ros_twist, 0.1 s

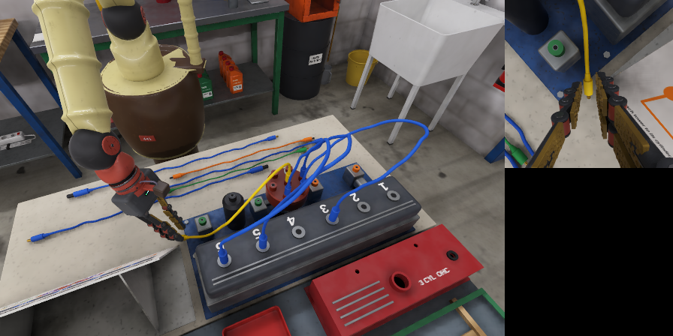R 641 231 61, 9 32 -94, 96 -27 1, 20. Base. Camera 949 443 659, -65 -3 -76, -2 100 -2

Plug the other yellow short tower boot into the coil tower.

twist: {linear: {x: 0.010, y: 0.026, z: -0.077}, angular: {x: 0.00, y: 0.00, z: 0.00}}
gripper: {position: 0.020}
cmd_vel: {linear: {x: 0.000, y: 0.000}, angular: {z: 0.00}}
